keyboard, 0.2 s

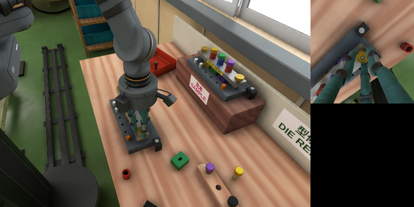R -41 500 387, 0 100 0, 39 0 -92, 27. Base. Camera 580, 1 70 71, 100 -1 0

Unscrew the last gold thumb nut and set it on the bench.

> q24 x8
